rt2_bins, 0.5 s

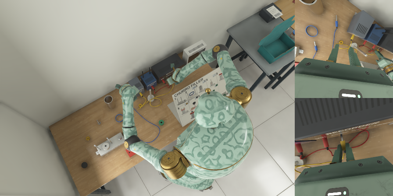R 488 -229 48, 34 -8 -94, -20 -98 1, 12. L 537 92 195, 17 -20 -96, -3 -98 20, 32. Base. Camera -13 382 1624, 31 -23 -92, -69 -72 -5

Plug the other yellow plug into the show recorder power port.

0 142 125 128 128 128 128 255 128 128 128 128 128 128 182 128 128 128
